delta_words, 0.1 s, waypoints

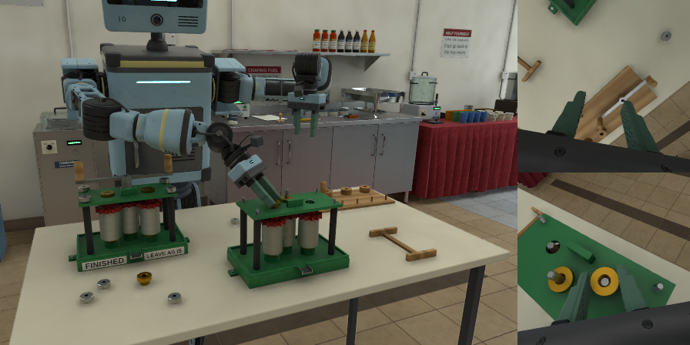R 40 344 986, 66 70 -27, -38 0 -93, 34. L 150 223 1295, 0 100 0, -80 0 60, 47. Base. Camera 540, 0 27 96, 100 -1 0

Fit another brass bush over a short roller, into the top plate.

R left 1 down 14 cw 1 tipleft 1 close 34 L right 1 near 1 tipaway 0 B500500500
